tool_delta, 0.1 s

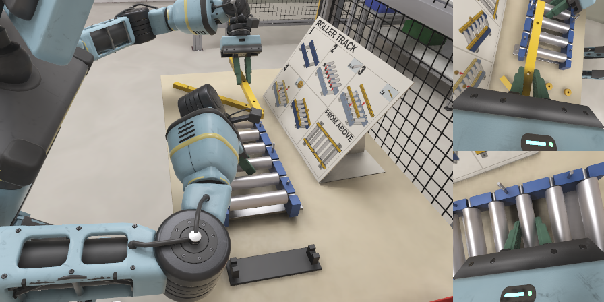R 70 518 561, 52 84 11, 21 0 -98, 29. L 65 435 829, 12 76 -64, -98 -1 -20, 18. Base. Camera 564, 2 65 76, 100 -4 0

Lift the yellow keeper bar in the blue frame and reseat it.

R499500501500500500517 L500500500500500500492 B500500500
